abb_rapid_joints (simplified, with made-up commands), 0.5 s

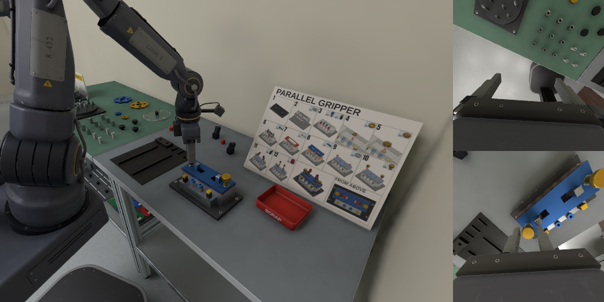R joints -35 25 -72 116 10 45 16, 351 -369 101, 0 0 -100, -82 -57 0, 33. L joints -1 12 -3 93 -20 74 3, 434 297 230, 0 0 -100, 0 -100 0, 110. Torso joints 527. Base. Camera -172 -666 494, 80 28 -53, 35 -94 4
T_ROB_R: MoveAbsJ [-35.3,25.0,-72.0,115.6,9.8,45.0,16.1], v10, fine, tool0;
T_ROB_R: g_MoveTo 33.4;
T_ROB_L: MoveAbsJ [-0.8,12.5,-3.2,93.5,-20.1,74.3,3.2], v10, fine, tool0;
T_ROB_L: g_MoveTo 110.0;
Set_torso [527.3];
Set_base [0.0,0.0,0.0];

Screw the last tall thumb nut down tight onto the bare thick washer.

T_ROB_R: MoveAbsJ [-22.5,16.3,-53.0,115.7,-6.7,44.7,-37.1], v200, fine, tool0;
Set_base [0.2,0.1,0.0];
